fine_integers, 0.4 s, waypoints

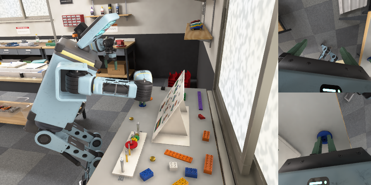R 471 -44 20, 0 0 -100, -72 69 0, 18. L 332 400 182, 0 0 -100, 55 -83 0, 110. Base. Camera 145 -1200 638, 23 88 -41, 96 -28 -5
47127,-4363,1986,-12352,28835,8,1829,33181,39989,18220,30062,9103,68,11000,0,0,0

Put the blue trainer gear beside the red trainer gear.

46204,-6492,9850,-12723,28727,41,898,33169,39989,18227,30061,9103,70,11000,-6,2,0
